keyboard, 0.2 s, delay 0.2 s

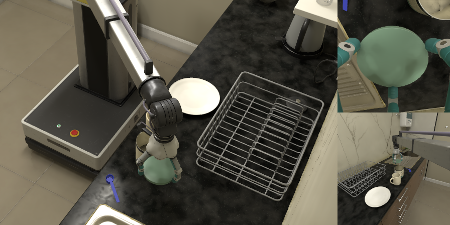R 51 1209 886, -1 100 0, 95 1 30, 102, tips 0 -61 147, 50 28 147, -51 28 147. Camera 1344, 5 73 68, 100 -6 0

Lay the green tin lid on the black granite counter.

> a1 x15
